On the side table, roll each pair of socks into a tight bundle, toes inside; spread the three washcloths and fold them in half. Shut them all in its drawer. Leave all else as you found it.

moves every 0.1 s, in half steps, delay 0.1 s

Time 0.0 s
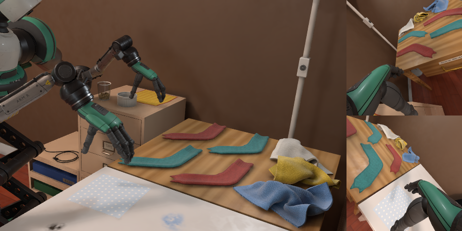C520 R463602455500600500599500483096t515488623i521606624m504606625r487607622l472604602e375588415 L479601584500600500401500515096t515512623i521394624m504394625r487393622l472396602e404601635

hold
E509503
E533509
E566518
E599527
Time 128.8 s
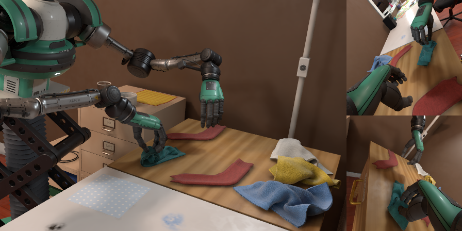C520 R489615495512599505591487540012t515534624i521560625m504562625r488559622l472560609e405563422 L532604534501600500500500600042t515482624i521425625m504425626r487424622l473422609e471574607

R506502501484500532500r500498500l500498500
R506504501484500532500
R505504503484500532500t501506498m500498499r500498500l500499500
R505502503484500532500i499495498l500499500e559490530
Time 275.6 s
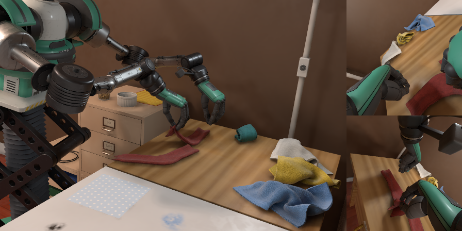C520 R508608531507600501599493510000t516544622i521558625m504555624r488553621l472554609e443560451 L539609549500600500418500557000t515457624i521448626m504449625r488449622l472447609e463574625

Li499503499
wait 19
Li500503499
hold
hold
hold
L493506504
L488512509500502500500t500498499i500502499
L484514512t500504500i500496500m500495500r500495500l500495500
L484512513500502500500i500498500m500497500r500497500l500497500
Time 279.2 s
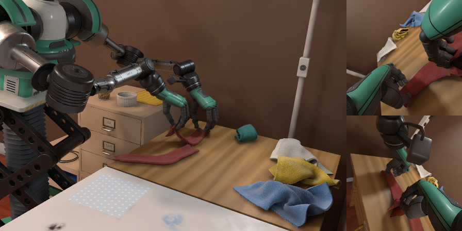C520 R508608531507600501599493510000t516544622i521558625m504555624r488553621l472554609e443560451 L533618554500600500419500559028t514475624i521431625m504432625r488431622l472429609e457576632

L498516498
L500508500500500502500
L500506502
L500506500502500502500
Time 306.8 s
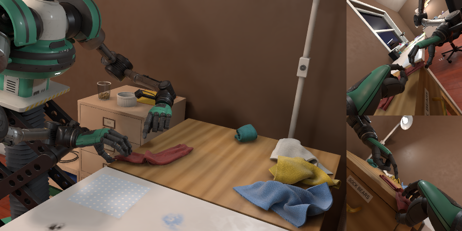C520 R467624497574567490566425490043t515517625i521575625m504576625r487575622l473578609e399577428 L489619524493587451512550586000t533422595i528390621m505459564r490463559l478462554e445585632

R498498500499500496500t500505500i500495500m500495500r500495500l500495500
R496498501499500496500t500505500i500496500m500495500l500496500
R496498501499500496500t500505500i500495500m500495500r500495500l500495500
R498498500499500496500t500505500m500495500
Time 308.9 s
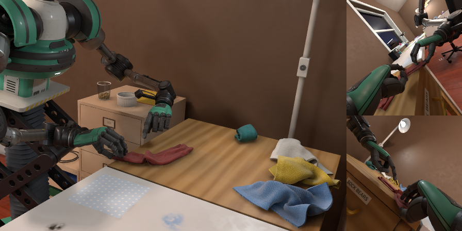C520 R466623497575565490564424491015t515532623i521562625m504562625r487560622l473562609e398577428 L489619524493587451512550586000t533422595i528390621m505459564r490463559l478462554e445585632

R498498500500500502500t500501501i500497500m500495500r500498500l500497500
Rt500502501i500496500m500497500
R500498500500500502500t500503500m500497500r500498500l500497500
Rt500504500i500496500
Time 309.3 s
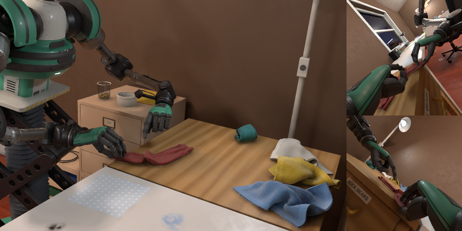C520 R466623498575566490565425491008t516534624i521558625m504557625r487558622l472559609e398577428 L489619524493587451512550586000t533422595i528390621m505459564r490463559l478462554e445585632

R498498500t500504499i500499500r500495500l500496500
Rt500508498i500497499m500498499r500495500l500496500
R498500500500500502500t499503500i500496500m500495500l500495500
Rt499502501r500494500l500494500
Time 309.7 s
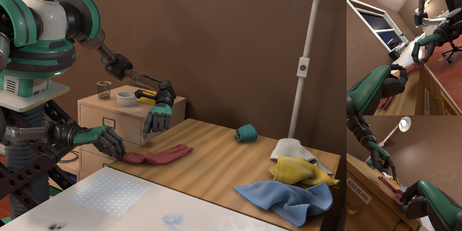C520 R466623498574566490565425491000t516540623i521556625m504555625r487553622l472555609e398577428 L489619524493587451512550586000t533422595i528390621m505459564r490463559l478462554e445585632

Rt500501501i500496500m500496500r500495500l500495500
Rt500504500i500495500m500494500
Rt500506500i500495500
R500500500t500507499i500493498m500494499r500499500
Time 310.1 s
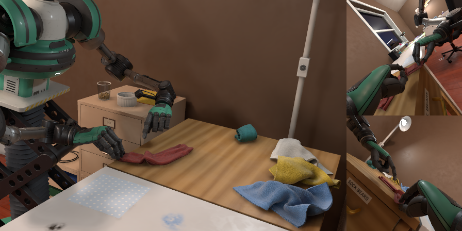C520 R465622498574567490566425491000t515539625i521553626m503551627r487548622l472549609e398576427 L489619524493587451512550586000t533422595i528390621m505459564r490463559l478462554e445585632

Rt500506499i500496499m501496498
Rt501510496i499493497m501494497
Rt501516494i498490496m501493496
Rt502519493i498488496m501492496
R502498500500500510500e507492496
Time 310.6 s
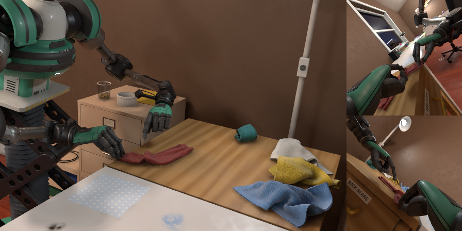C520 R466622498574567490566425491000t515539625i521552626m504551627r487547622l472549609e398576427 L489619524493587451512550586000t533422595i528390621m505459564r490463559l478462554e445585632

R504494499502500520500
R506492499503500526500t502517494i499490496
R508492498504500528500t501513496i499492497m500494497
R508490498504500528500t501511497i500493498m500495498
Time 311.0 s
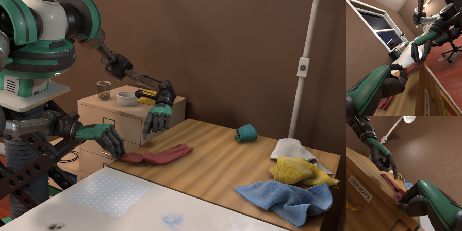C520 R466621498561579491578438489000t514539625i521552626m504550627r487547622l472549609e399573425 L489619524493587451512550586000t533422595i528390621m505459564r490463559l478462554e445585632

R506490499503500526500
R506490501503500526500
R508490498503500526500t501512496
R510492498504500528500t501513496i499493498e517478492
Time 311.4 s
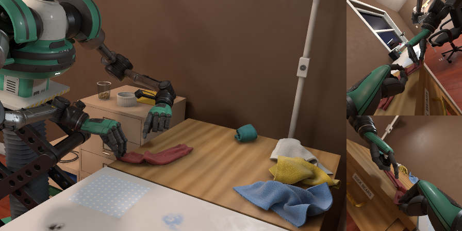C520 R467620497547588493587453488000t515538626i522551626m504549627r487547622l472549609e399570424 L489619524493587451512550586000t533422595i528390621m505459564r490463559l478462554e445585632

R510494498504500528500e521478494
R512494498504500528500t501514495i498492497m500495497
R512494498504500528500
R512494498504500528500t501514495
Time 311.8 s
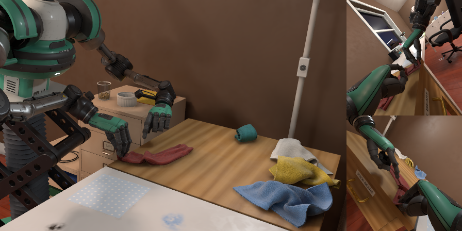C520 R469619497525597497596474487000t514539625i521552626m504549626r487547622l472549609e404565422 L489620524493587451512550586000t533422595i528390621m505459564r490463559l478462554e445585632

R512496498504500528500
R514496497502500528500
R513496495502500528500t502515495
R512496498504500528500
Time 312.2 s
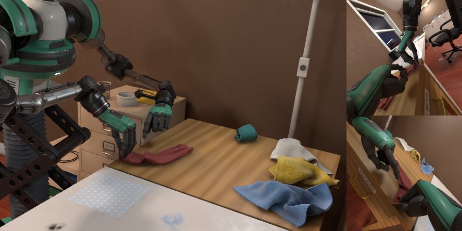C520 R471618496505600499599495486000t514539625i521552626m503549626r487547622l472549609e409562422 L489619524493587451512550586000t533422595i528390621m505459564r490463559l478462554e445585632

R512496498504500528500t502516495i500491497
R514498497504500530500
R516498497505500532500e530484508
R516498497503500532500t501517494m501495497
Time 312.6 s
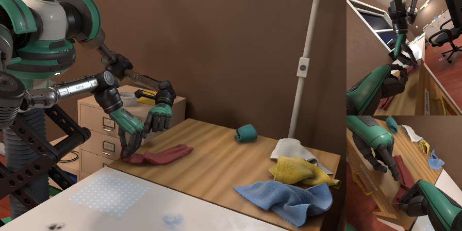C520 R472618496486599502598514486000t515539625i522551626m503549626r487547622l472549609e412561423 L489619524493587451512550586000t533422595i528390621m505459564r490463559l478462554e445585632

R515500495503500532500i498490496
R515500495505500534500
R516498497505500534500m501494497
R514500497505500534500t502517494
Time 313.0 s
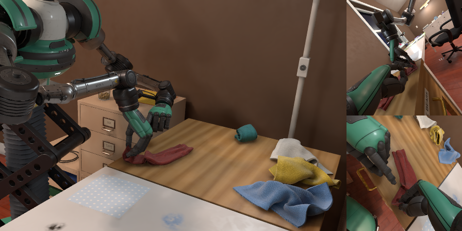C520 R475618495459591506590541488000t515540625i522552626m504549626r487547622l472549609e421559427 L489619524493587451512550586000t533422595i528390621m505459564r490463559l478462554e445585632

R516500497503500532500
R516500497503500532500
R516502497505500532500t502518494
R514502497505502532500i498489496
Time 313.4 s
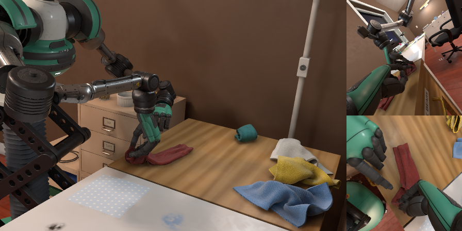C520 R477617495440580508579560489000t515540625i522552626m504549626r487547622l472549609e427559432 L489619524493587451512550586000t533422595i528390621m505459564r490463559l478462554e445585632

R514502497503502532500
R514502497503500532500
R514502497505500532500t502518493i499488496
R510500498503500522500
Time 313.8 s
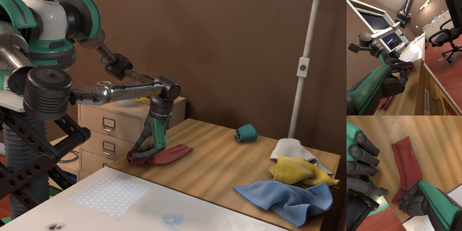C520 R480617495423563511562578491000t515540625i521552626m504549626r487547622l472549609e434560439 L489619524493587451512550586000t533422595i528390621m505459564r490463559l478462554e445585632

hold
Rt502519493
hold
hold
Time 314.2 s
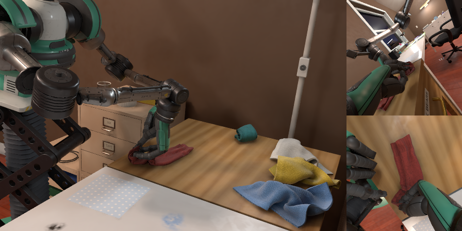C520 R480617494419557511557582492000t515539625i521551626m504549626r487547622l472549609e436560442 L489619524493587451512550586000t533422595i528390621m505459564r490463559l478462554e445585632

hold
R498498500500500488500e493490485
R496496501497500478500
R496494501497500474500
R496496501496500472500m500494497
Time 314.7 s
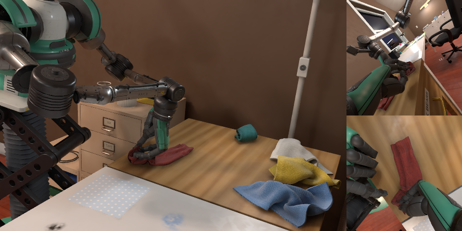C520 R480617495425566510565575491000t515539625i521551626m504549626r487547622l472549609e434559438 L489619524493587451512550586000t533422595i528390621m505459564r490463559l478462554e445585632

R498496500497500468500t501514495i499493497m500497498r500502500l500502500
R498498500497500464500t501508498i500497499m500500499r500504500l500503500
R498498500494500462500t501498499i500506500m500509499r500511500l501507500
R496498501494500460500t501503499i500501500m500504500r500504500l500504500
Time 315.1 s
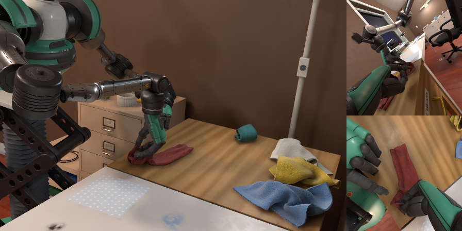C520 R481617494441580509580560489000t514538625i521551626m504549626r487549622l472551609e429558433 L489620524493587451512550586000t533422595i528390621m505459564r490463559l478462554e445585632

R496498501496500460500t501497499i500509500m500508500r500507500l500507500
R498500500496500462500t500499499i500504498m500502500r500502500l500503500
R498500500496500462500t500494499i500507498m500505499r500506500l500507500
R496500501494500462500t500497500i500501500m500501500r500502500l500503500
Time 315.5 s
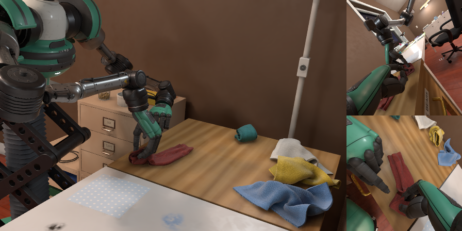C520 R481617494467594505593534487005t515538624i521558626m504557625r487557622l472558609e422558428 L489619524493587451512550586000t533422595i528390621m505459564r490463559l478462554e445585632

R496500501495500468500t500494501i500504501m500505500r500505500l500506500
R498502500496500472500i500503501m500505501r500504500l500505500
R500502500497500474500t500495500i500504500m500505500r500505500l500505500e484502491
R500502500497500474500t500498500i500501500m500502500r500502500l500501500
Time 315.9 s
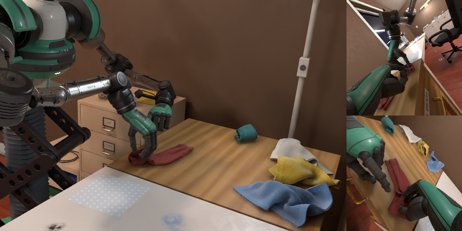C520 R482618494494600501599507486016t515532625i521563625m504562626r487562622l472565609e415560424 L489619524493587451512550586000t533422595i528390621m505459564r490463559l478462554e445585632

R502500500497500474500t500496500i500503500m500504500r500504500l500503500
R498502500497500474500t500498500i500502500m500502500r500502500l500502500
R498504500497500474500t500495500i500505500m500505500r500505500l500505500
R500504500497500476500m500503500
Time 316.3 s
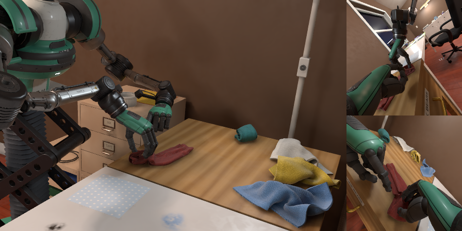C520 R483618494510599498598489486022t515528625i521565625m504566626r487566622l472568609e412561424 L489619524493587451512550586000t533422595i528390621m505459564r490463559l478462554e445585632

R500502500499500486500
hold
hold
R498498500497500486500t500499500
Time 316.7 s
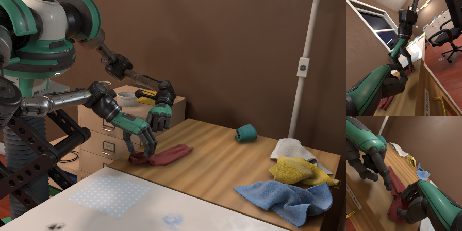C520 R483618494521598497597478486028t515525624i521569625m504569626r487569622l472571609e410563423 L489619524493587451512550586000t533422595i528390621m505459564r490463559l478462554e445585632

R494496499496500472500t500498500i500501500m500501500r500501500l500501500
R491496498495500468500
R491498498495500468500t500503500i500497500m500497500r500497500l500497500
R488500501495500468500t500504499i500497499m500498499r500493500l500493500e484512501
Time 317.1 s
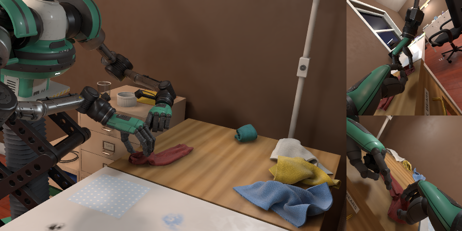C520 R482617494539592494591461487030t515524624i521569625m504569626r487570622l472572609e405566423 L489619524493587451512550586000t533422595i528390621m505459564r490463559l478462554e445585632

R486502503496500472500t500502500i500498500m500498500r500498500l500498500
R486504503497500474500t500504500i500496500m500495500r500495500l501496500
R486506503497500478500l501497500
R492502500500500498500i500495500m500495500
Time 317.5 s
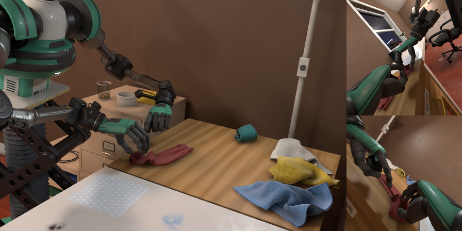C520 R481617494555583492582444488023t515528624i521566625m504566625r487566622l472567609e403568424 L489619524493587451512550586000t533422595i528390621m505459564r490463559l478462554e445585632

R502500500505500522500t500503500i500496500m500497500r500498500l500498500
R506500499505500532500i500498500r500495500l500495500
R506502499503500534500t501508498i500496499m500497499r500494500l500494500
R506500499503500536500t501513496i499493498m500496498
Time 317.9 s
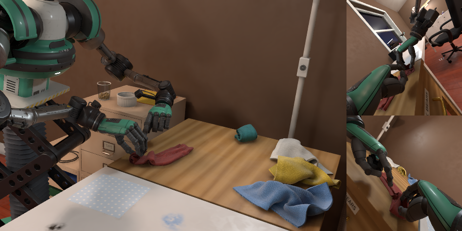C520 R480618494544589494589455487012t515533624i521561625m504561625r487559622l473561609e404567423 L489619524493587451512550586000t533422595i528390621m505459564r490463559l478462554e445585632

R504500499505500536500m500496499r500497500l500497500
R504500499505500534500e526478497
R506502499505500534500i500498499m500498500r500498500l500498500
R506502499503500536500t500503499i500497499
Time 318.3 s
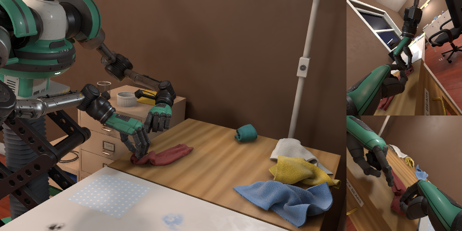C520 R480619494520598497597480486000t516544621i520555624m504557624r487555622l473557609e409563423 L489620524493587451512550586000t533422595i528390621m505459564r490463559l478462554e445585632

R506500499503500536500m500498499r500498500
R506502499505500534500l500499500
R506502499505500534500t501502500m500499500
R504500499505500532500t501501500i500499500
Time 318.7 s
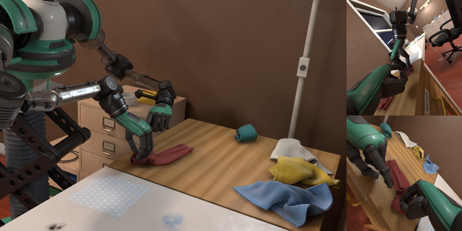C520 R481620494495600501599506486000t515544621i520555624m504555624r487553622l472556609e415560424 L489619524493587451512550586000t533422595i528390621m505459564r490463559l478462554e445585632

R502498500504500530500t500500501
R502498500504500528500t500497501i500501500m500501500r500502500l500501500
R504498499503500526500t500493502i500504501m500504501r500506500l500506500e525488511
R502498498501500526500t499489502i501506501m500506501r500508500
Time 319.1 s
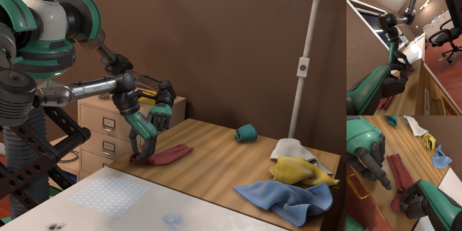C520 R480619494473596504595527487000t516542622i520555624m504556624r487554622l472556609e420559427 L489619524493587451512550586000t533422595i528390621m505459564r490463559l478462554e445585632

R502498500504500528500t499491502r500507500l500506500
R502498500504500528500t500493501i500505500m500504500r500505500l500506500
R502498500503500524500i500504501m500503500r500503500
R496498501501500504500t500495500i500507501m500505500r500505500l500506500
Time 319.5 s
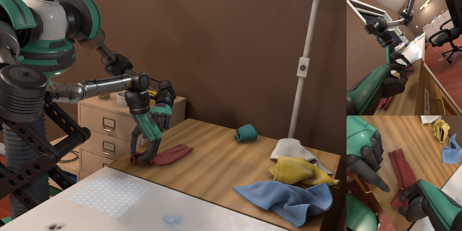C520 R480619494454589507588547488015t515532624i521562625m504562625r487563622l472564609e425558430 L489620524493587451512550586000t533422595i528390621m505459564r490463559l478462554e445585632

R490498500497500484500t500497500m500503500r500503500l500503500
R484500501497500476500t500494500i500510500m500506500r500506500l500506500
R486500503497500474500t500497500i500506500m500502500r500502500l500502500
R486500503497500474500t500493500i500510499m500506500r500506500l500506500
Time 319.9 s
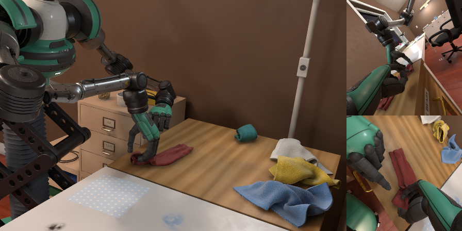C520 R478618494463593505592537487027t515527624i521569625m504567625r487568622l472570610e420558427 L489619524493587451512550586000t533422595i528390621m505459564r490463559l478462554e445585632

R486502503497500474500t500497500i500507500m500503500r500503500l500503500
R488504502496500472500t500496500i500508500m500504500r500504500l500504500
R490506502496500470500t500497500m500503500r500503500l500503500
R492506502498500470500
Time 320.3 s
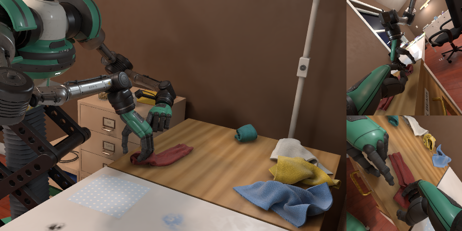C520 R477619494483599502598517487037t515522624i521577625m504572625r487572622l472574610e415560424 L489619524493587451512550586000t533422595i528390621m505459564r490463559l478462554e445585632

R492506502497500468500e476506491
R492508500495500468500i500500501
R492508502496500470500
R494504501498500482500i500498500
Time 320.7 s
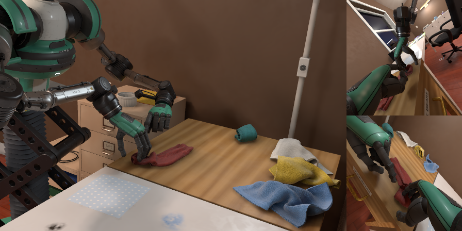C520 R476621494506600499599493486041t515520624i521578625m504574625r487574622l472576610e409562423 L489619524493587451512550586000t533422595i528390621m505459564r490463559l478462554e445585632

Ri500498500
Ri500497500
R502502500500500500500i500497500
Rt500499501i500497500
Rt501499501
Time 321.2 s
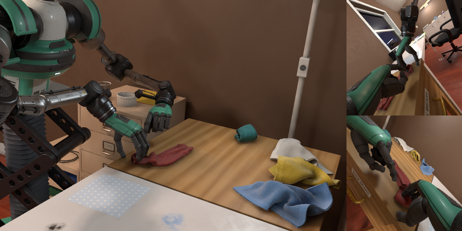C520 R476621495512599499598488486039t515520625i521574626m504574625r487574622l472576610e408562422 L489619524493587451512550586000t533422595i528390621m505459564r490463559l478462554e445585632

R500502500
Rt501501500i500498500m500499500r500498500
R502502500500500498500t501503500r500495500l500495500
R502502500499500494500t501508499i500496499m500498500r500494500l500494500
R504504499498500492500t501513498i500494499m500497500
R504504497499500494500t501513497i500493499m500497499r500497500l500497500
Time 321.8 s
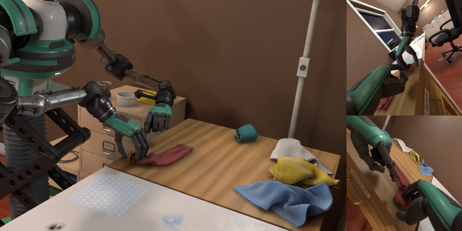C520 R476621495514599498598485486032t515524624i521571625m504572625r487569622l472571610e408562422 L489619524493587451512550586000t533422595i528390621m505459564r490463559l478462554e445585632

R504502497499500494500m500497499r500497500l500497500
R506500499498500492500t500507498i500495499m500496499r500497500l500496500
R504500499498500492500t500505499i500496499m500496500r500497500
R504500499498500492500i500496499l500498500
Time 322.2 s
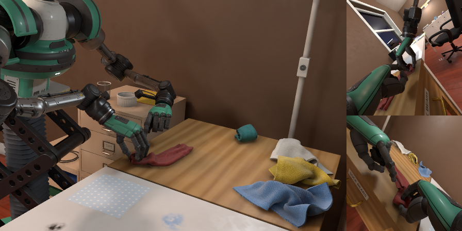C520 R477621494520598497597480487013t516537621i521563624m504567624r487565622l472567610e407563422 L489619524493587451512550586000t533422595i528390621m505459564r490463559l478462554e445585632

R504500499498500492500t500503500i500497500m500498500r500498500l500498500
R502500500500500492500t500503500i500497500m500498500r500497500l500497500
R502500500500500492500t500503500i500497500m500497500
R504498499498500492500t500504499i500497499m500497500r500497500l501497500
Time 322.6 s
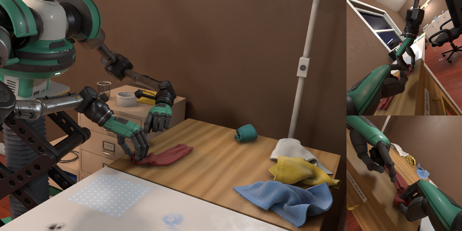C520 R478621494525597497596475487009t516539621i521561624m504565624r487562622l472564610e407564423 L489619524493587451512550586000t533422595i528390621m505459564r490463559l478462554e445585632

R504498501500500500500t500504499i500496499m500497500r500497500
R504496501502500510500t500504499l500497500
R506496499502500518500m500498500
R506496499502500520500t500504499i500496500m500498500r500498500
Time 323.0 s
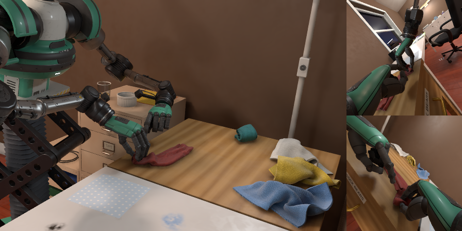C520 R479621494522597497596477487005t516541621i521560624m504562624r487559622l472561610e407564423 L489619524493587451512550586000t533422595i528390621m505459564r490463559l478462554e445585632

R506494499502500520500l500499500
R506494499502500520500t501505499i499495499m500498500l500499500
R504496499501500514500i499495498r500498500l500498500e515486501
Rt501506498i500494498m500498499
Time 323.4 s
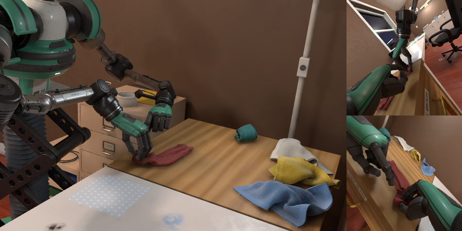C520 R480620494507600499599493486003t516541622i521559625m504560624r487557622l472559610e411561423 L489619524493587451512550586000t533422595i528390621m505459564r490463559l478462554e445585632

Rm500498499l500498500
hold
hold
R504500499502500510500 L502498500500498500500
R508498498503498522500r500499500 L502498498
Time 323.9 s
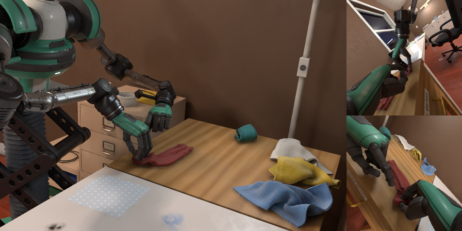C520 R480620494507600499599493486002t516541622i521559625m504558624r487556622l472557610e411561423 L489619524493587451512550586000t533422595i528390621m505459564r490463559l478462554e445585632

R512496498502496528500 L501498496502496500500
R512496500500496531500t500506498 L503496493502496500500
R512496500502496530500 L503496493502496500500
R512496500502496530500 L501496494502496500500
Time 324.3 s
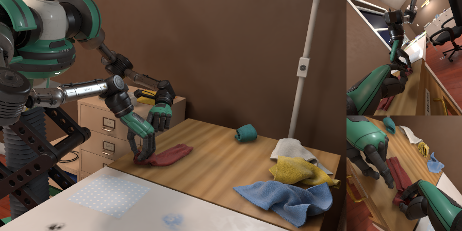C520 R481619494485599500598515489002t516541622i521558624m504558624r487555622l472557610e418558425 L490619523494587452509549587000t533422595i528390621m505459564r490463559l478462554e446585632

R512496498502496530500 L501496494502496500500
R512496498502496530500t501507498 L501496496504496499500
R512496500502496530500m500499500 L501498496504496499500
R510496500500496529500 L501498494502496500500
